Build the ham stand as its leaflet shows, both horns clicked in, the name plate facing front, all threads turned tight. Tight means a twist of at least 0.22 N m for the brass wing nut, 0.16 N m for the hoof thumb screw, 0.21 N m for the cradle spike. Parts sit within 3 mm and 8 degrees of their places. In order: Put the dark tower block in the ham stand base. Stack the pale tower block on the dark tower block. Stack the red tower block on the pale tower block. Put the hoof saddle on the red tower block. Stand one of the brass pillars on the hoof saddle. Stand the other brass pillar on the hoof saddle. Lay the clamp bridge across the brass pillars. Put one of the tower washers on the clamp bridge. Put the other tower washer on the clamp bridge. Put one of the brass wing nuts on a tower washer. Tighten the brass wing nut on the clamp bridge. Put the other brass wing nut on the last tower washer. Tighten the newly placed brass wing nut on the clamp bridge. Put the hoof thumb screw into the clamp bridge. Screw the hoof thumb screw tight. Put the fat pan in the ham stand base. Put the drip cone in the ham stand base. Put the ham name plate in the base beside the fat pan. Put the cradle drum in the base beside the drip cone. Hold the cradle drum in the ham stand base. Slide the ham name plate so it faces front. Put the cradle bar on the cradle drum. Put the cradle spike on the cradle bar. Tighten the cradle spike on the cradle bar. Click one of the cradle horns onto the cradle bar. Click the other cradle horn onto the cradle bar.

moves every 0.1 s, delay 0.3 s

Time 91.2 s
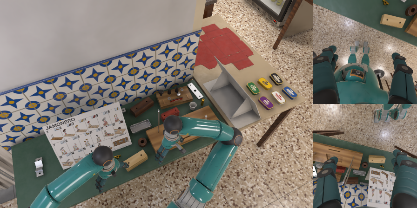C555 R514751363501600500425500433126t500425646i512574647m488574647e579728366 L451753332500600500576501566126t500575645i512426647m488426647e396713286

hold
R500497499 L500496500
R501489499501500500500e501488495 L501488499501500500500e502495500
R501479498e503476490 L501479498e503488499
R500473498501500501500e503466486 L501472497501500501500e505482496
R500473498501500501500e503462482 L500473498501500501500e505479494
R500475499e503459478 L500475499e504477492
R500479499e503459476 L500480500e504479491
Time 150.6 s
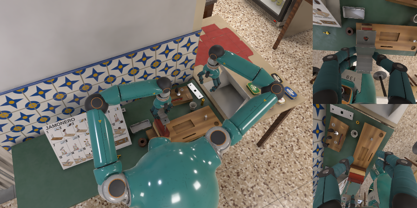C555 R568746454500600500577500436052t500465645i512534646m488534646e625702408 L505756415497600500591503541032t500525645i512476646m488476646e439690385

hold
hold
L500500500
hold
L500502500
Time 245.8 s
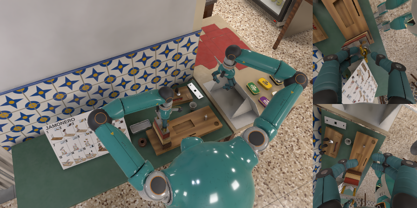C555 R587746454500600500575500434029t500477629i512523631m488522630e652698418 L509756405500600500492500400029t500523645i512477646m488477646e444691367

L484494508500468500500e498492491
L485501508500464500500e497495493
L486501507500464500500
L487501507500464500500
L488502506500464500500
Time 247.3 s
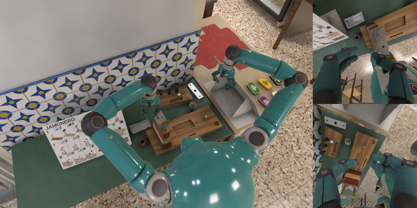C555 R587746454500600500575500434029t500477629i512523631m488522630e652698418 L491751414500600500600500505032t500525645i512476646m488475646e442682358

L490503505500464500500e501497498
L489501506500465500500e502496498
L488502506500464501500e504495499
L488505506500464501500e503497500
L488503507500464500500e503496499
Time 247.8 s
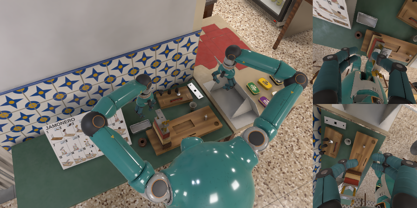C555 R587746454500600500575500434029t500477629i512523631m488522630e652698418 L485752417501600500576500565032t500525645i512476646m488475646e443680357

L487504507500465500500
L486504507500466500500
L487503507500470500500
L489503506500476500500
L492503504500484500500
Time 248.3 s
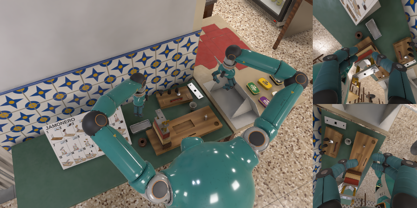C555 R587747454500600500575500434029t500477629i512523631m488522630e652698418 L478754421500600500513500599032t500525645i512476646m488475646e444678356

L496501502500492500500
hold
L500500500
hold
B501500500
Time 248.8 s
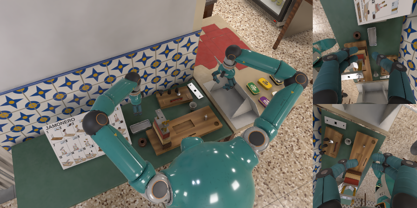C555 R587746454500600500575500434029t500477629i512523631m488522630e652698418 L474755423501600500481500598032t500525645i512476646m488475646e445678357

B505504500
B513512500
B523520500
B530527499
B534530499
B535531499
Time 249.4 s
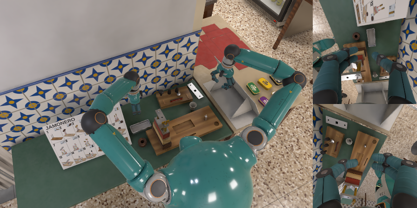C555 R584746455499600500575501434029t500477629i512523631m488522630e650698419 L470755425500600500481500598032t500525645i512476646m488475646e442678358

B532528500
B526523500
B518516500
B509508499
hold
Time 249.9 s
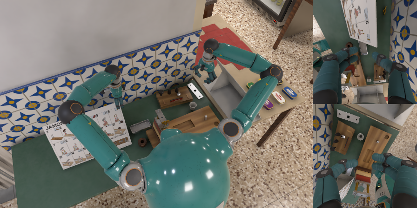C555 R560746467500600500575500434029t500477629i512523631m488522630e626698431 L446755436501600500481500598032t500525645i512476646m488475646e418678370

hold
hold
hold
hold
hold
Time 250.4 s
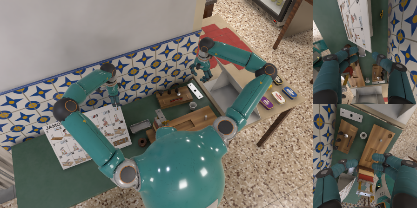C555 R558746467500600500575500433029t500477629i512523631m488522630e623698432 L445755437500600500481500598032t500525645i512476646m488475646e415678371

hold
hold
Le506494500
L500501500e514486500
Le520480498
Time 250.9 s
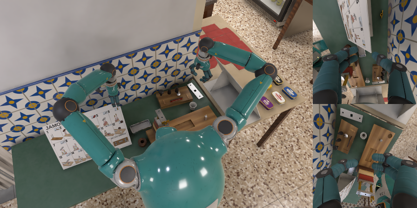C555 R558746468500600500575500433029t500477629i512523631m488522630e623698432 L444755438500600500481500598032t500525645i512476646m488475646e415678371

Le521482500
Le523482500
L500501500e525483501
Le525485502
Le522488502
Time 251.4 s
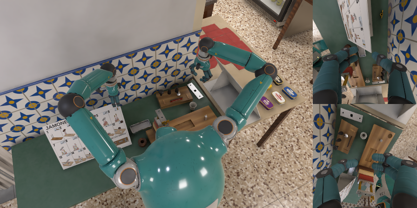C555 R558746468500600500575500433029t500477629i512523631m488522630e623698432 L444755438500600500481500598032t500525645i512476646m488475646e422671371

Le515492501
hold
hold
L500500500
hold
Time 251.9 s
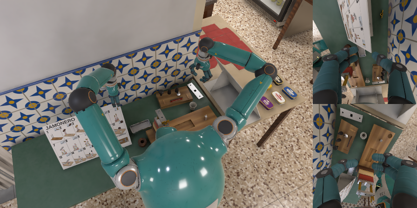C555 R558747468500600500575500433029t500477629i512523631m488522630e623698432 L444755438500600500481500598032t500525645i512476646m488475646e434664372

L498500501
L489500505e490506502
L478500510e480514504
L466501515
Re501501500 L457499520e467530507
L451499523500499501500e461540508
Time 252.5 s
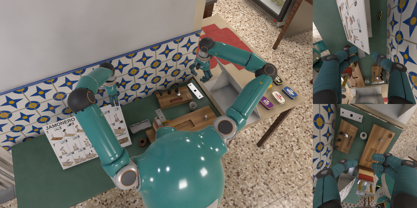C555 R558747468500600500575500433029t500477629i512523631m488522630e623698432 L441755439500600500481500598032t500525645i512476646m488475646e433665372

Re499496498 L446506523e470541513
L450522521500499500500
L459530520501499501500
L474542513e490534514
L487553506
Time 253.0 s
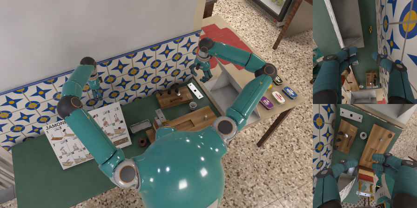C555 R558747468500600500575500433029t500477629i512523631m488522630e623698432 L417757450500600499480501598032t500525645i512476646m488475646e417682377

L494558502
L499560501500500500500
L501558500
L501557500
L500554500
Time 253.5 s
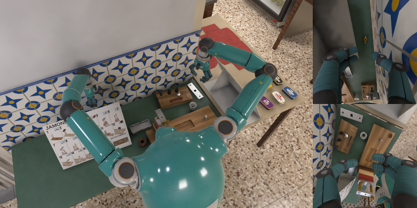C555 R558746468500600500575500433029t500477629i512523631m488522630e623698432 L406783455500600500479500598032t500525645i512476646m488475646e412700384

L500548499
L500535500
L500523500
L500511500
L500504499
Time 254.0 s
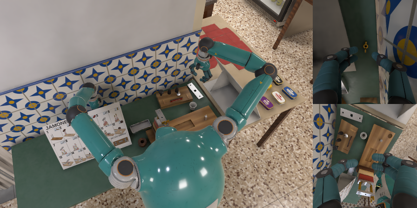C555 R558746468500600500575500433029t500477629i512523631m488522630e623698432 L407811455500600500479501598032t500525645i512476646m488475646e411716389

hold
hold
hold
L501507502
L502516504500501500500
L503524504
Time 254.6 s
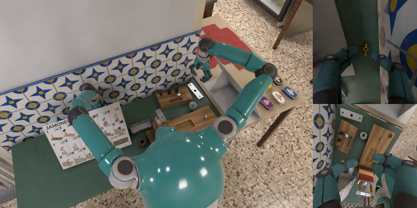C555 R558746468500600500575500433029t500477629i512523631m488522630e623698432 L407815455500600500479500598032t500525645i512476646m488475646e411720390

L502526503500501500500
L501522501e505514505
L500517500
L500509500
hold
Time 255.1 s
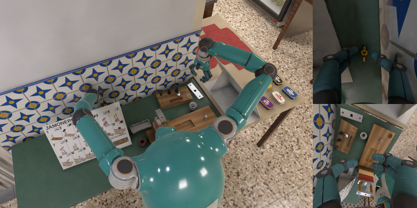C555 R558746468500600500575500433029t500477629i512523631m488522630e623698432 L408825457500600500481500598032t500525645i512476646m488475646e414728392

Lt500493500i500508500m500508500
Lt500489501i500511501m500511501
Li500511500
Lt500495500i500503500m500504500
Lt500489496i500508497m500508497
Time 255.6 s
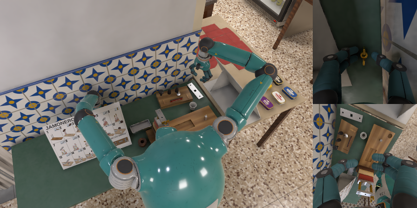C555 R558746468500600500575500433029t500477629i512523631m488522630e623698432 L408828457500600500481500598028t500523645i512479646m488477646e415730393

Lt500480491i500515494m500515494
Lt500475487i500520492m500520492
hold
Lt500480489i500515493
hold
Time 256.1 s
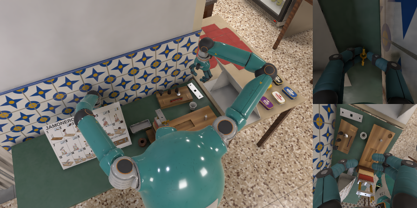C555 R558747468500600500575500433029t500477629i512523631m488522630e623698432 L408828457500600501481500598007t500512644i512489645m488487645e415730393

hold
L502491500
L508478501500501500500
L523467507501504500500t500482491i500513494m500517493
L539466510500507500500t500487494i500509496m500513494
L550465513499510500500
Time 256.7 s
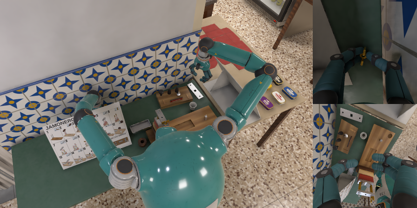C555 R558746468500600500575500433029t500477629i512523631m488522630e623698432 L409824457500600500481500598005t500511644i512490645m488487646e414727393

L553465514499511500500m500513495
L553466513499512500500
L553466513500513500500
L553465514500514499500e529481511
L553465514499514499500
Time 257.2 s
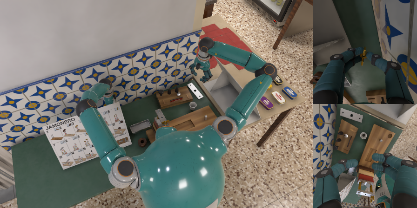C555 R558746468500600500575500433029t500477629i512523631m488522630e623698432 L434805463500600500499500600006t500512644i512490645m488487646e423713398

L554465514499515500500
L552466513500515500500
L553465514500515500500
L553465513499515500500
L553465509499516499500
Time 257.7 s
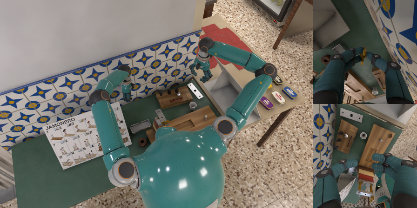C555 R558746468500600500575500433029t500477629i512523631m488522630e623698432 L459788470500600499523501597006t500512644i512490645m488487646e436706402

L550464502500515499500
L542464485500515500500
L534466467500515500500
L521471453500514500500t500485494i500510496m500515494e483455478
L511477445500513500500t500482491i500513494m500517492e476456474
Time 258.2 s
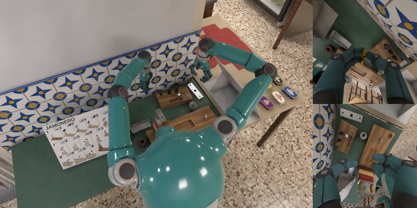C555 R558746468500600500575500433029t500477629i512523631m488522630e623698432 L487769473500600499549501587006t500512644i512490645m488487646e456703406

L506479441499512499500t500480489i500515493m500519491e473460471
L505480440499512499500
L505481442499510500500t500479489
L505483445499509500500m500520491
L504492457499506500500
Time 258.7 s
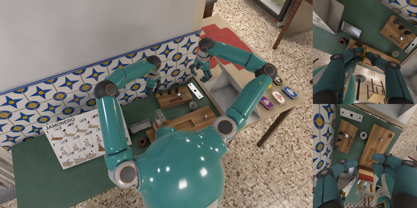C555 R558747468500600500575500433029t500477629i512523631m488522630e623698432 L496755446499600499569501572005t500511644i512490645m488487646e449681395

L502499472499503499500
L501502486t500482491i500514494m500519492
Lt500487494i500510496m500515494
L500500500499500500500
hold
